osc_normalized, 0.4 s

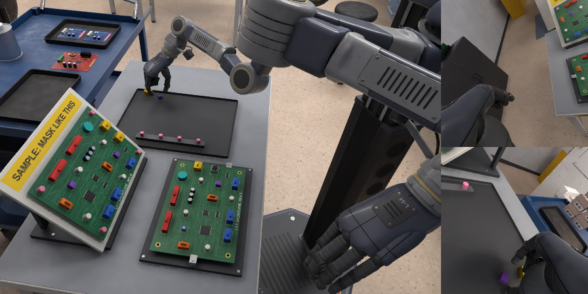R 450 -466 36, 1 0 -100, 99 13 1, 22, tips 15 21 125, 16 72 125, 6 44 74, -10 40 66, -22 39 60. L 328 381 308, 0 0 -100, -100 0 0, 96, tips 15 12 123, 21 -106 124, 4 -106 125, -13 -107 122, -28 -104 102. Base. Camera 596 540 751, -26 -66 -70, -94 33 4

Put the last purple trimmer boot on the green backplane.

[-0.019, 0.005, -0.083, 0.000, 0.002, 0.014, 0.98, -0.001, 0.095, 0.001, -0.002, -0.087, 0.000, 0.000, 0.000, 0.000, 0.000, 0.000, 0.000, 0.000, 0.000, 0.000, 0.000, 0.000, 0.000, 0.000, 0.000, 0.000, -1.00, 0.000, 0.000, 0.000, 0.000, 0.000, 0.000, 0.000, 0.000, 0.000, 0.000, 0.000, 0.000, 0.000, 0.000, 0.000, 0.000, 0.000, 0.000]
